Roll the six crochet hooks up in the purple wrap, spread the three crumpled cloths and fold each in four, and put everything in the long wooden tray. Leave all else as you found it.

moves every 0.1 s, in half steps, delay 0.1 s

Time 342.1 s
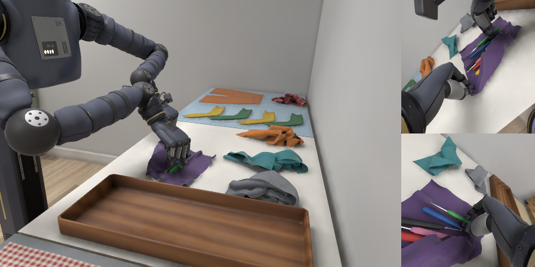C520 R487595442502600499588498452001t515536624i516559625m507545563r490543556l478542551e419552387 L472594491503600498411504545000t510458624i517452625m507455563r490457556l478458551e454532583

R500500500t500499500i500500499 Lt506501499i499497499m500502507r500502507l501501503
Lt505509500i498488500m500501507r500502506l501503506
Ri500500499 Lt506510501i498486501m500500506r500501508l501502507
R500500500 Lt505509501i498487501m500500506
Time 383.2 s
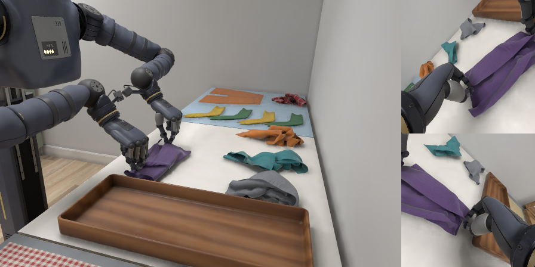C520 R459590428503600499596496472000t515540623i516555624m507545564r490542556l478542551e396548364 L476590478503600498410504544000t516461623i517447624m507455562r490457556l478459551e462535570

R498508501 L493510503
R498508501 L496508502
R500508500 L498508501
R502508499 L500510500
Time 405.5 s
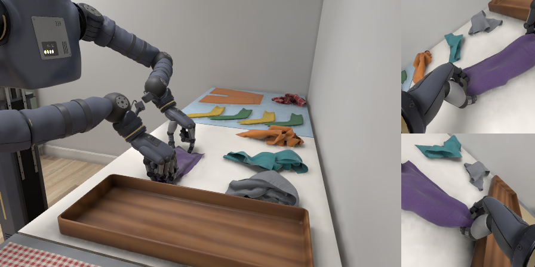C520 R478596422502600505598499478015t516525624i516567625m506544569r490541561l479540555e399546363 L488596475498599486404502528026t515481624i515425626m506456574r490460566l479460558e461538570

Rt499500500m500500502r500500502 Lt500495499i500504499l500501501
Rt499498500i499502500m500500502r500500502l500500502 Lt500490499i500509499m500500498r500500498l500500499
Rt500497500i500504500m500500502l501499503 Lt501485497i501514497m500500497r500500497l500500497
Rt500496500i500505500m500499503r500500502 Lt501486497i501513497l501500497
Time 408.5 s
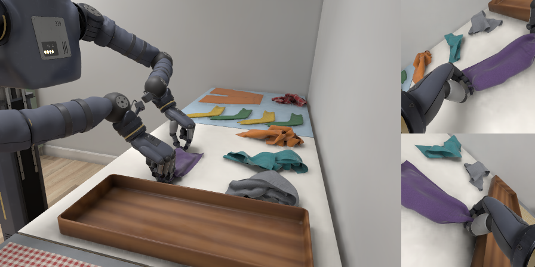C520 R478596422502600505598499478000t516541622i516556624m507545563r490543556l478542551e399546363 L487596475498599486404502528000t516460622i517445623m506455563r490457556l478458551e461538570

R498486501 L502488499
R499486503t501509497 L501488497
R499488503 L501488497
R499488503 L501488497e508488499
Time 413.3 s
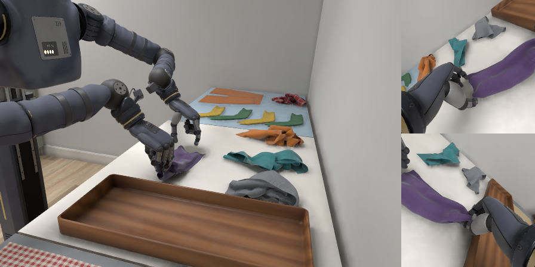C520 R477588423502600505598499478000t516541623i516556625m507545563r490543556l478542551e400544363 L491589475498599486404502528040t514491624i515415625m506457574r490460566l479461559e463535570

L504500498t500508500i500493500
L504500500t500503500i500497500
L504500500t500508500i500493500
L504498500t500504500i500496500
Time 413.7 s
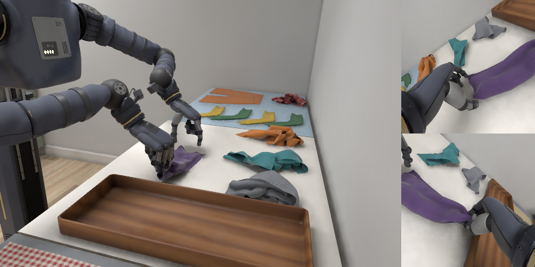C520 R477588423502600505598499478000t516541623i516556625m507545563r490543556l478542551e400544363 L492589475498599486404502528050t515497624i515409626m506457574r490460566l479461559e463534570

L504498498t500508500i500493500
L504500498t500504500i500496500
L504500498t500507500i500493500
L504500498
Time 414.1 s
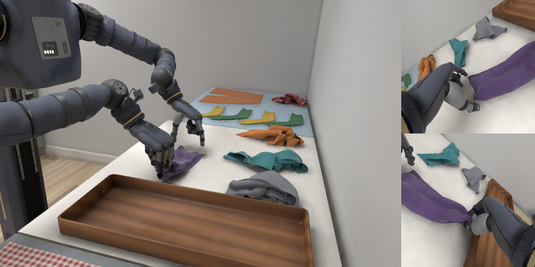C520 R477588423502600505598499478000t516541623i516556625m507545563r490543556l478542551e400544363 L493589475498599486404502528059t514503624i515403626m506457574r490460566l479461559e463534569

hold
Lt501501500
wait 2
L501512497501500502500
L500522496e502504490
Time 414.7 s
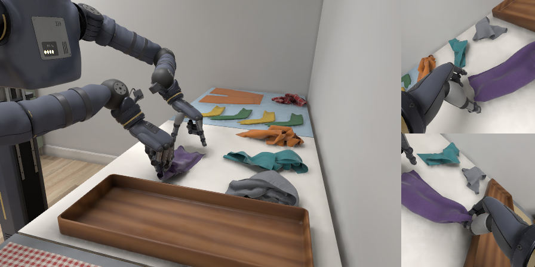C520 R477588423502600505598499478000t516541623i516556625m507545563r490543556l478542551e400544363 L494589474498599486404502528064t515507624i515400625m506457574r490460566l479461559e463535569

L499524494501500502500
L499520494501500502500
L498520496
L499516498
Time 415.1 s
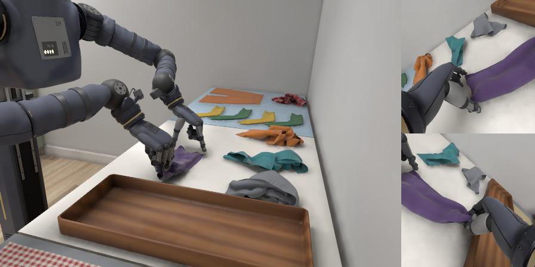C520 R477588423502600505598499478000t516541623i516556625m507545563r490543556l478542551e400544363 L493594473496599487404500528064t515507624i515400625m506457574r490460566l479461559e463536567

L500512500
L500510500
L500506500
hold
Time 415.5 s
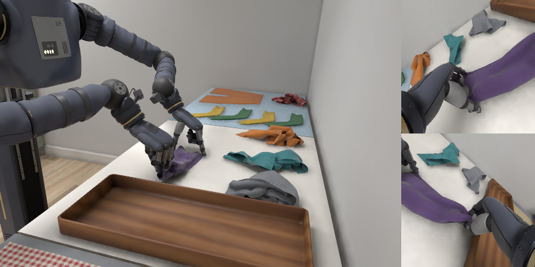C520 R477588423502600505598499478000t516541623i516556625m507545563r490543556l478542551e400544363 L493597473496599487404500528064t515507624i515400625m506457574r490460566l479461559e463537567

L500500500
Lt500498500
Lt500494501i501505501m500500499r500500498l500500499
Lt500499500i501500500m500500501r500500499l500501500
Lt500495501i500504501m500500499l500500499
Lt500501499i500500499m500500501r500500501l500500501
Lt500497501i500504501m500499500r500499500l500499500
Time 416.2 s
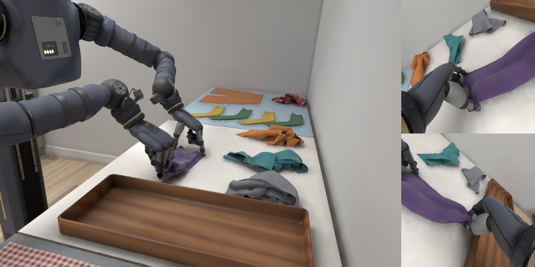C520 R477588423502600505598499478000t516541623i516556625m507545563r490543556l478542551e400544363 L493597473496599487404500528058t515502625i515402626m506457573r490460566l479461559e463537567

Lt500495501i500506501m500500497r500500497l500499498
Lt500492501i500508501r500500497l501500497
Lm500500497r500500497l501500497
L498502501m500500497r500500497l501500498
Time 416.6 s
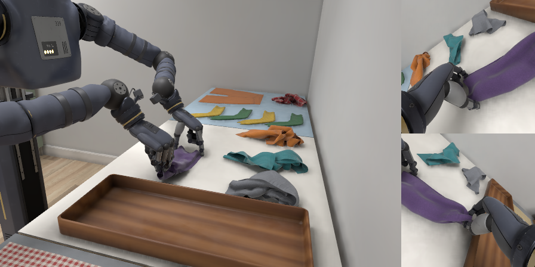C520 R477588423503600505598499478000t516541623i516556625m507545563r490543556l478542551e400544363 L493597473496599487404500528049t516497626i515410627m506456570r490460563l479460556e463537567

Lt500496500i500503500m500500497l500500498
Lm500500497r500500497l500500498
L500502500t500496500m500500497r500500497l500500498
Li500502500m500500497l500499498
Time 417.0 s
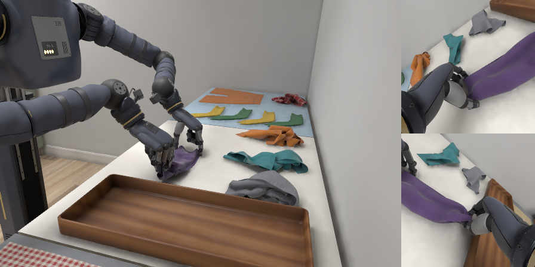C520 R477588423502600505598499478000t516541623i516556625m507545563r490543556l478542551e400544363 L493596473496599487404500528046t516495626i515412627m506456567r490460559l479460554e463537567

Li500502500m500500497r500499497l500499498
Lt500497500i500502500m500500497l500499498
L499502498i500502500m500499498
Lt500496500i500502500r499499499l500499499
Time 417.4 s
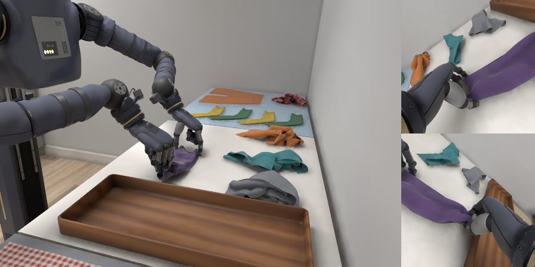C520 R477588423502600505598499478000t516541623i516556625m507545563r490543556l478542551e400544363 L493596473496599487404500528044t515494626i515413627m506456564r490459557l478459552e463537567

Li500502500m500499499
Li500502500r500498499
L500502500t500496500
Li500502500
Lt500496499
L498502501i500502499
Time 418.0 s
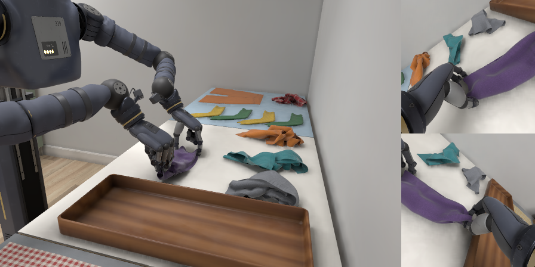C520 R477588423502600505598499478000t516541623i516556625m507545563r490543556l478542551e400544363 L493596473496599487404500528039t515490625i515417627m506455563r490457556l478458551e463537567

Lt500496499i500503499
Lt500494499i500505499
L500500500499500498500t500491499i500508499
L500500500498500496500t500490499i500508499
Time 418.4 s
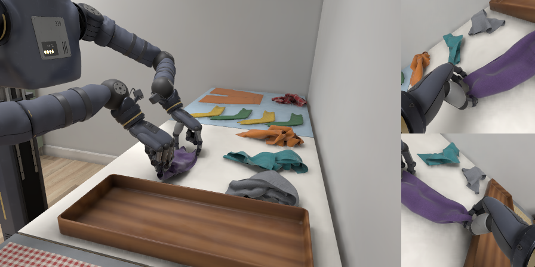C520 R477588423502600505598499478000t516541623i516556625m507545563r490543556l478542551e400544363 L493597473497599486404501528029t515483624i515424625m506455563r490457556l478458551e463538567

Lt500491499i500508499
Lr499500500
Lt500497500m500500502r499500501l500500501
L499500498i500500501r500501502
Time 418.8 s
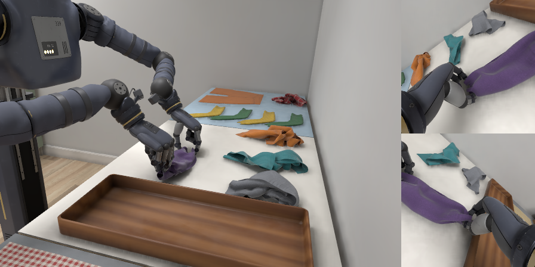C520 R477588423502600505598499478000t516541623i516556625m507545563r490543556l478542551e400544363 L493597473498599486404502528020t515477623i515429624m506455563r490457556l478458552e462538567

Lt500502501i500498501m500501505r500501504
Lt500505501i500495501m500500506r501503505l501501504
Lt500506501i500495500m500500506r500501507l501503507
Lt500506501m500500506l501502506
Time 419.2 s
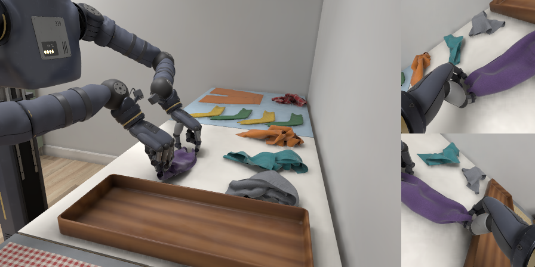C520 R477588423502600505598499478000t516541623i516556625m507545563r490543556l478542551e400544363 L493597473498599486404502528025t515480624i515425625m506456570r490460563l479460557e462538567

Lt500505501m500501505
Lt500505500r500500502l500500502
hold
Lt500496500i500502500
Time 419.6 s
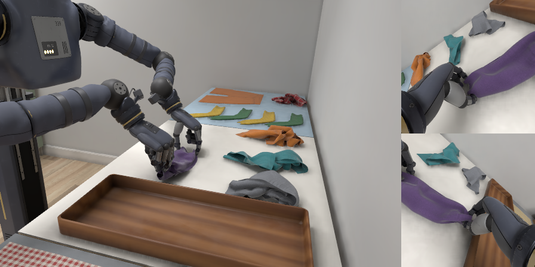C520 R477588423502600505598499478000t516541623i516556625m507545563r490543556l478542551e400544363 L493596473498599486404502528028t515483624i515424625m506457574r490460566l479461560e462538567

Lt500490499i500507499m500500498r500500498l500500498
Lt501488499i501509499m500500497r500500497l501500497
Lt501490498m500500497
Lt500493499i500506499m500500497r500500497l501499497
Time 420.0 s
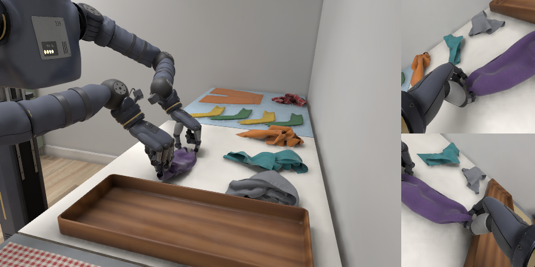C520 R477588423502600505598499478000t516541623i516556625m507545563r490543556l478542551e400544363 L493597473498599486404502528013t516472623i516432624m506457571r490460563l479461557e462538567

L500500500t500497500i500503500m500500497r500500497
Lt500498500m500500497l500500498
Lt500500501i500499501m500500497r500500497l500500498
L498500501t500499500i499500500m500499498r500499498
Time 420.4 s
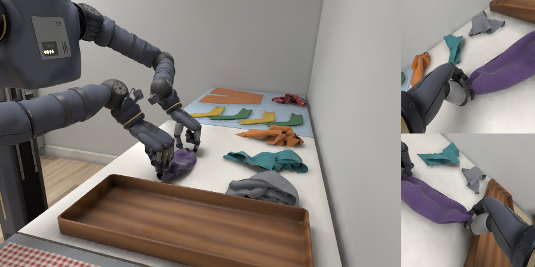C520 R477588423502600505598499478000t516541623i516556625m507545563r490543556l478542551e400544363 L492597473498599486404502528010t516470624i516433625m507457567r490460560l479460554e462538567

Li500501500
Lt500498500i500502500r500499501l500500501
Lm500500501
L499500498
Lt500498500i500502500
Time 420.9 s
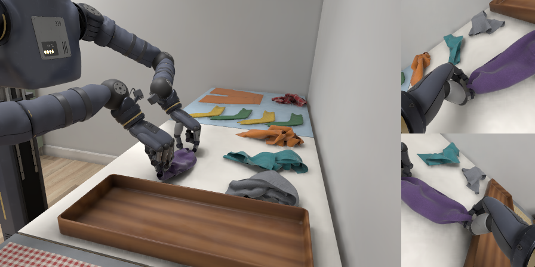C520 R477588423502600505598499478000t516541623i516556625m507545563r490543556l478542551e400544363 L492597473498599486404502528009t516469624i516435625m507456567r490459560l479460555e462538567

hold
Lt500498500i500502500
L498500501t500497499i500503499
hold
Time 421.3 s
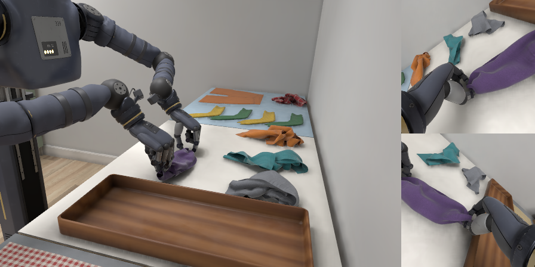C520 R477588423502600505598499478000t516541623i516556625m507545563r490543556l478542551e400544363 L492597473498599486404502528006t516467624i516436625m507456568r490459560l479460555e462538567

hold
Li500501500
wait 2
Lt500500501
L500498500
hold
Lt500499500i500501500
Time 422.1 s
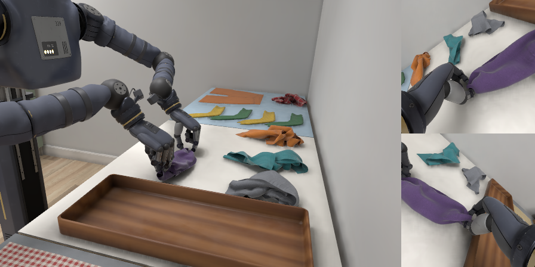C520 R477588423502600505598499478000t516541623i516556625m507545563r490543556l478542551e400544363 L492596473498599486404502528004t516466624i516438625m507456568r490459560l479460555e462538567

Li500502500
hold
Lt500498500
hold
Li500502500
hold
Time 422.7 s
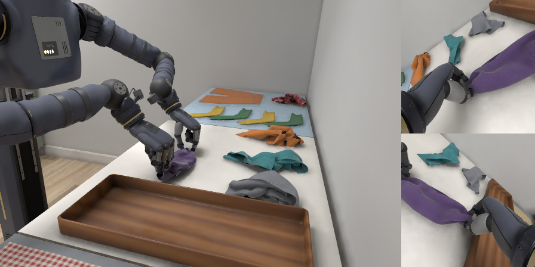C520 R477588423502600505598499478000t516541623i516556625m507545563r490543556l478542551e400544363 L492596473498599486404502528002t516464624i516439625m507456568r490459560l479460555e462538567

Lt500498500
Lt500498499i500502499
Lt500497499
L500496500
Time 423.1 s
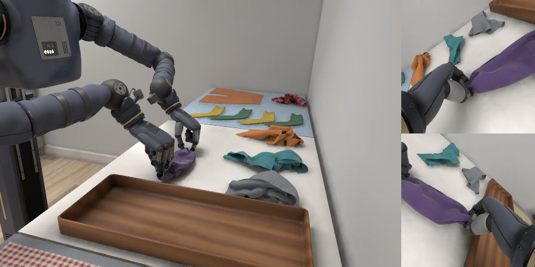C520 R477588423502600505598499478000t516541623i516556625m507545563r490543556l478542551e400544363 L492596473498599486404502528000t516463623i516441624m507456568r490459560l479460555e462538567

L500492500i500501500
R500498500 L500488500
L500486500
R500498500 L500486500i500501500
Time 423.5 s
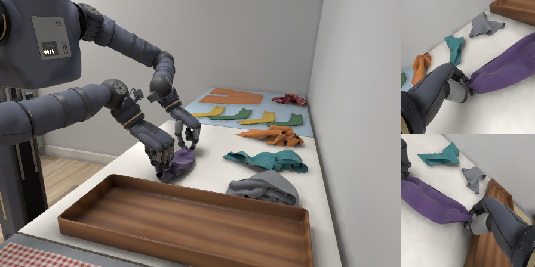C520 R477588423502600505598499478000t516541623i516556625m507545563r490543556l478542551e400544363 L492594473498599486404502528000t516461623i516441624m507456568r490459560l479460555e463537567

R500498500 L500484500
R500496500 L500484500
R500494500 L500484500
R500494500 L497482499
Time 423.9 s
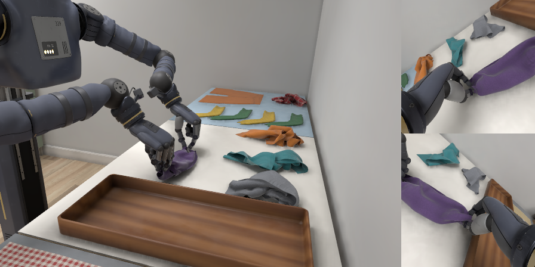C520 R477587423502600505598499478000t516541623i516556625m507545563r490543556l478542551e400544362 L492591473498599486404502528000t516461623i516442624m507456568r490459560l479460555e463536567

R500492500 L499480498e507486501
R498490501 L500480500t500499500i500501500
R498488501 L500480500t499500501i500501501m500500507r500501506l500501505
R500486500 L500478500t499500501
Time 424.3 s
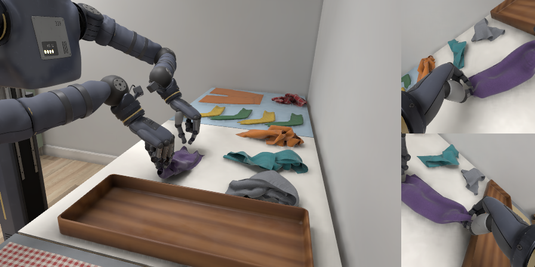C520 R477585423503600505598499478000t516541623i516556625m507545563r490543556l478542551e401543362 L492586473498599486404502528000t516461623i516442625m507456569r490459561l479460556e464534568

R500486500 L500478500t499499501i500502501
R500490500 L500484500t500497501i501504501
Li500505500
Lt500496500i501506499
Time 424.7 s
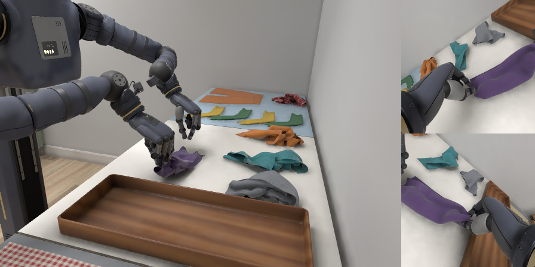C520 R477583423502600505598499478000t516541623i516556625m507545563r490543556l478542551e401542362 L492583473498599486404502528000t515459625i516445626m507456574r490460566l478461560e465532568

Lt500495498i501507498m500500499r500500499l501500499
Lt501491497i502510497m500500497r500500497l501500497
Lt501493497i501508497r500500498l501500498
Lt501496498i501505498
L501500497t500500499i500500499m500501501r499500501l500500501
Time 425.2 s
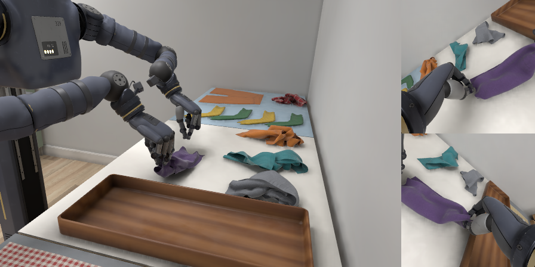C520 R477583423502600505598499478000t516541623i516556625m507545563r490543556l478542551e401542362 L492583473498599486404502528000t515459624i517448625m507456572r491460564l479461558e465532568

L503500497498500501500t500508500i499492500m500501503r499500502l500500502
Lt500505500i499495500
L502500499t500510500i498490500r500500501l500500501
L501502497498500501500t500504500i499496500
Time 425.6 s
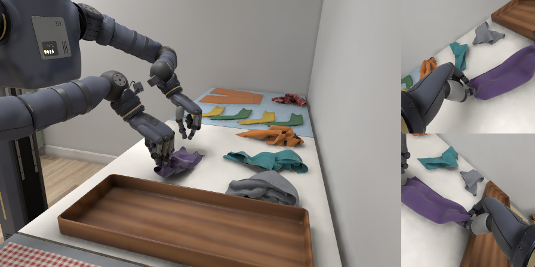C520 R477583423502600505598499478000t516541623i516556625m507545563r490543556l478542551e401542362 L492583472497599485404502528001t515465624i516442625m507457575r490460566l479461559e465532568

Lt500509500i499491500
L501502497t500504500i500496500
L501502497498500501500t500508500i500492500
L501502497t500503500i500497500
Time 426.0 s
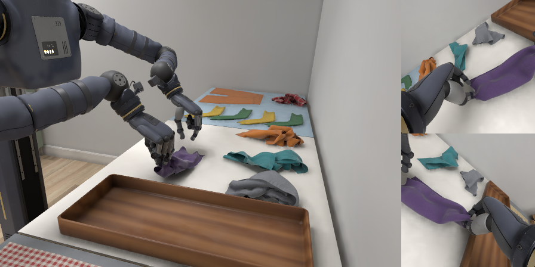C520 R477583423502600505598499478000t516541623i516556625m507545563r490543556l478542551e401542362 L493584471497599484404501528012t515472624i515434625m507457575r490460566l479461559e465533567

Lt500508500i499492500
L501502497t500504500i499496500
L501504497498500501500t500508500i500492500
Lt500504500i500497500
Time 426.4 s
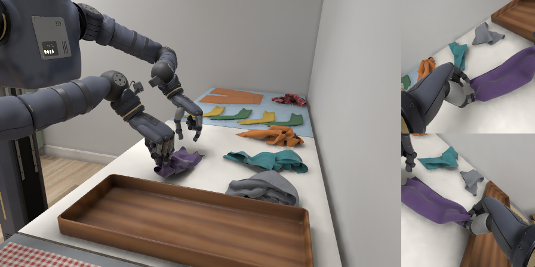C520 R477583423502600505598499478000t516541623i516556625m507545563r490543556l478542551e401542362 L493584471496599483404501528022t515479624i515427625m507457575r490460566l479461559e465533567

L501502497t500508500i500493500
L501504497498500501500t500503500i500497500
L499504498t500507500i500493500
L499504498t500503500i500497500
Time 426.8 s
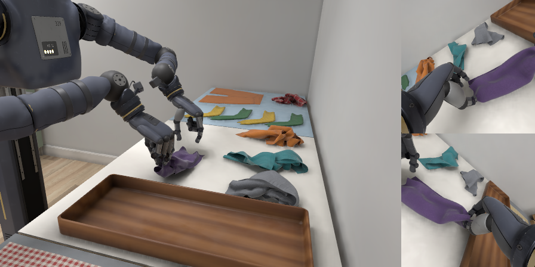C520 R477583423502600505598499478000t516541623i516556625m507545563r490543556l478542551e401542362 L493585470496598482404501528031t515485624i515422625m507457575r490460566l479461559e464534567

L501504497t500508500i500493500
L501504497498500501500t500503500i500497500
L499504498t500508500i500492500
L499506498t500503500i500497500
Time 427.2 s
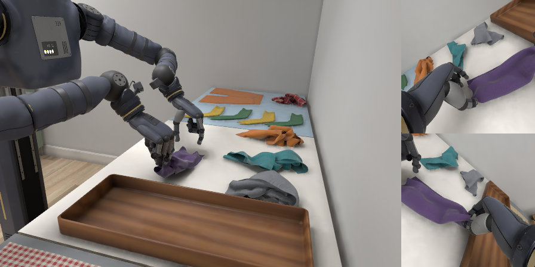C520 R477583423502600505598499478000t516541623i516556625m507545563r490543556l478542551e401542362 L493586470495598482404501528040t514491624i515416625m507457575r490460566l479461559e464534567

L501506497498500501500t500508500i500492500
L501506497t500503500i500497500
L499506498t500508500i500493500
L499506498t500504500i500497500
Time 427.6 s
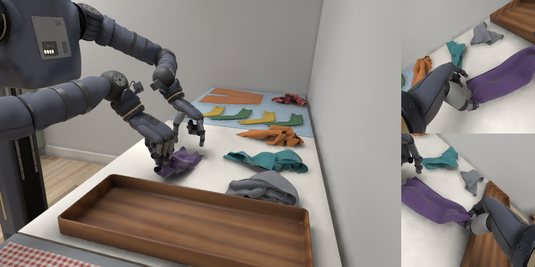C520 R477583423502600505598499478000t516541623i516556625m507545563r490543556l478542551e401542362 L493587469495598481404501528051t514498624i515408626m507457575r490460566l479461559e464535567

L499506498499500503500t500507500i500493500
L499508498
L499514498
L499520498
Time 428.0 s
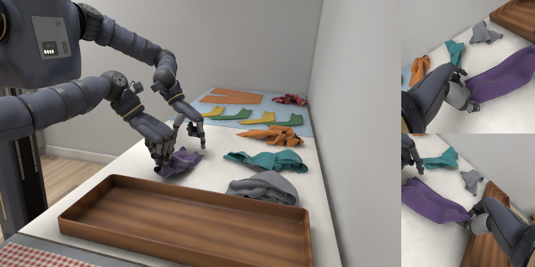C520 R477583423502600505598499478000t516541623i516556625m507545563r490543556l478542551e401542362 L493590469494598480404500528061t514505624i515401625m507457575r490460566l479461559e464536566

L499524498
L499524498
L497520499
L497516499
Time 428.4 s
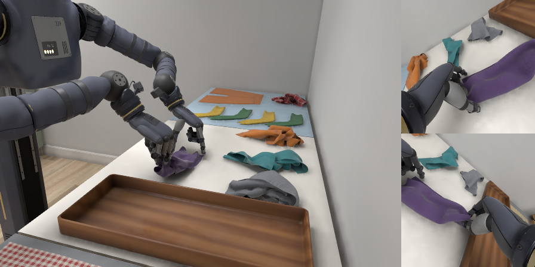C520 R477583423502600505598499478000t516541623i516556625m507545563r490543556l478542551e401542362 L493594469494598480404500528062t514505624i515401625m507457575r490460566l479461559e463538565

L499514498
L502510499
L500506500
hold
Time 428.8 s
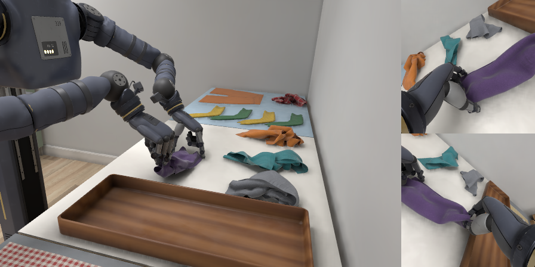C520 R477583423502600505598499478000t516541623i516556625m507545563r490543556l478542551e401542362 L493597468494598480404500528062t514505624i515401625m507457575r490460566l479461559e462540565

hold
Lt500499500i500501500
Lt501494501i501505501m500500499
Lt500497500i500503500
Lt500496501i500503501
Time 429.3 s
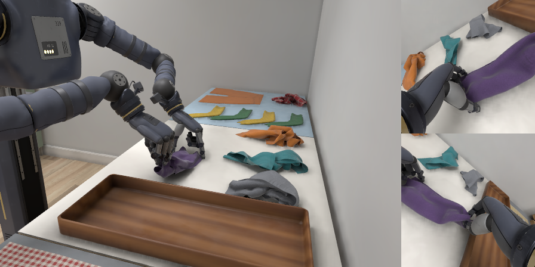C520 R477583423502600505598499478000t516541623i516556625m507545563r490543556l478542551e401542362 L493597468494598480404500528057t515502625i515403626m507457574r490460566l479461559e462540565

Lt500493501i500507501m500500498r500500498l500500498
Lt500487501i500513501m500500497r500500497l501500497
Lt501487501m500500497r500500497
Li500508500m500500497r500500497l501499497
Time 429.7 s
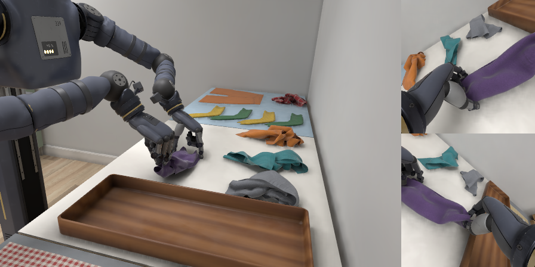C520 R477583423502600505598499478000t516541623i516556625m507545563r490543556l478542551e401542362 L493597468494598480404500528046t515496625i515412627m507457572r490460564l479461557e462539565

Lt500494500m500500497r500500497
Lt500498499i500499499m500500497l500500498
Lt499500499i500497499r500500498l500500498
Lt499502499i500496499m499500500r500499500l501500500
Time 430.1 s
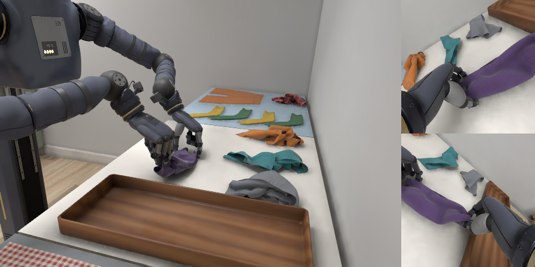C520 R477583423502600505598499478000t516541623i516556625m507545563r490543556l478542551e401542362 L493597468494598480404499528040t516491625i515415626m507457568r490460560l479460554e462539565

L500502500t499506500i500494500m500500504r500500503l500500503
Lt499508500i500493500m500500506r500500504l500501504
Lr500500504l500500502
Lt500506499r500500502l500500502
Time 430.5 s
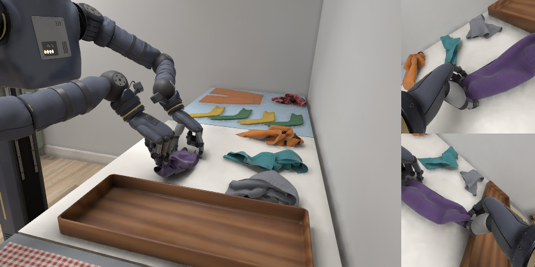C520 R477583423502600505598499478000t516541623i516556625m507545563r490543556l478542551e401542362 L493597468494598480404499528049t515497625i515409626m506457572r490460563l479461557e462540565

Lt500501499i500501499r500500502l500500502
Lt500498500i500503500
Lt500491501i500509501m500500498r500499498l500500499
Lt500498500i499500500m500500501r500500501l500500501
